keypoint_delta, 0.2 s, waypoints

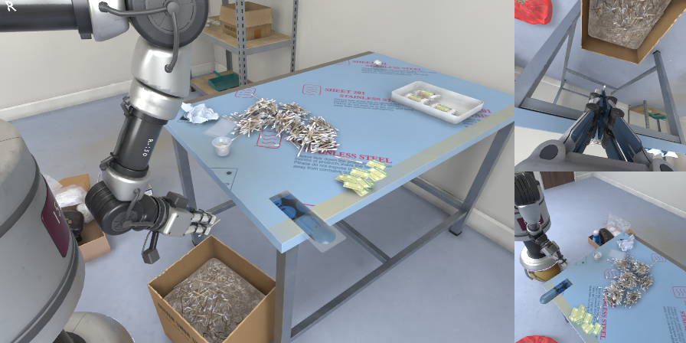R -133 559 547, 44 71 54, -77 0 63, 1. Camera 1157, -1 60 80, 100 2 0

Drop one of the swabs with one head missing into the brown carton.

R554638529489504505495504498
